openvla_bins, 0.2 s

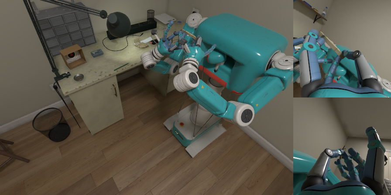R 154 -271 663, 68 -38 -63, 2 87 -50, 0, tips 0 -4 121, 75 0 122, 0 6 123, -84 0 118. L 210 -241 645, 32 -85 42, 16 -38 -91, 4, tips 0 8 123, 75 0 121, 0 -10 122, -76 0 122. Camera 1540, 1 -64 -77

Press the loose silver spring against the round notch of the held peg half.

128 128 128 126 135 143 1 128 128 128 128 128 128 128 128 128 128 128 128 128 128 128 128 128 128 0 128 128 128 128 128 128 128 128 128 128 128 128
